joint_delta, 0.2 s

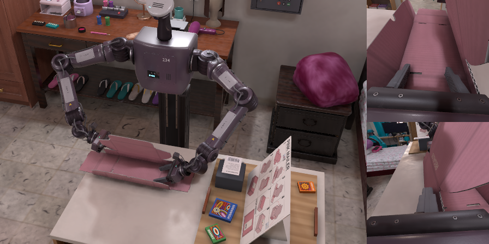R joints 69 65 -105 99 -9 45 -130, 450 -106 54, 3 96 -28, 100 -3 0, 0. L joints 84 50 -120 83 -10 45 -126, 523 116 15, 1 -87 -50, -100 0 -2, 72. Torso joints 727. Base. Camera 1827 580 1450, -75 -20 -63, -27 96 1

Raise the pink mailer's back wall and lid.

R515567493593473427495501 L492484491492493483498501 T499 B500500500
